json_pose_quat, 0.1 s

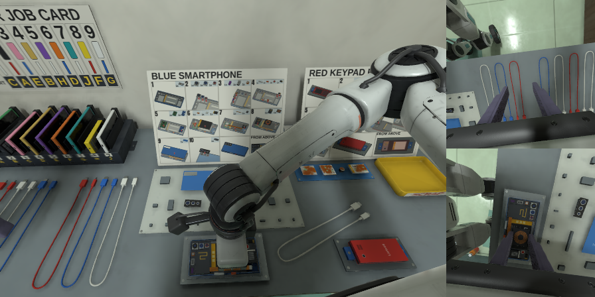R 284 -70 34, 1 -1 -100, 98 -21 1, 37. L 397 365 165, 0 0 -100, 20 98 0, 60. Base. Camera 147 -21 530, 66 -18 -73, -26 -97 0
{"right": {"position": [0.284, -0.070, 0.034], "rotation": [0.005, 0.778, 0.629, 0.001], "gripper": 0.037}, "left": {"position": [0.397, 0.365, 0.165], "rotation": [0.001, -0.099, -0.995, 0.001], "gripper": 0.060}, "base": [0.000, 0.000, 0.000]}

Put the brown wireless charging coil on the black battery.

{"right": {"position": [0.283, -0.071, 0.030], "rotation": [0.004, 0.778, 0.629, -0.002], "gripper": 0.035}, "left": {"position": [0.397, 0.364, 0.165]}}
